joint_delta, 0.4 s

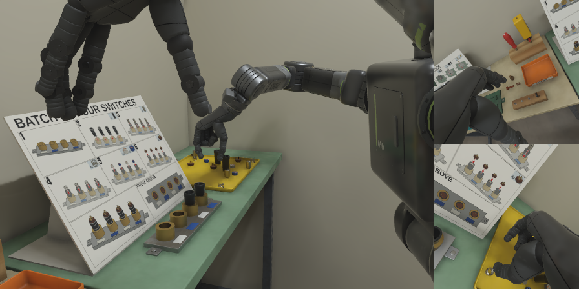R joints 109 60 -98 126 60 -83 84, 470 -239 106, 0 1 -100, 97 -26 0, 24, tips 15 19 124, 15 75 126, 6 43 74, -10 40 66, -21 40 59. L joints 107 71 -55 107 85 -102 33, 439 370 311, 0 0 -100, -100 0 0, 96, tips 15 12 123, 21 -106 124, 4 -106 125, -13 -107 122, -28 -104 102. Torso joints 215. Base. Camera 325 672 343, 13 -97 -22, -99 -13 -2

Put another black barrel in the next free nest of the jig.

R517651483495496524424499t500499500i500499500m500500500r500500500l500500500 L501499500500500499500500 B500500500
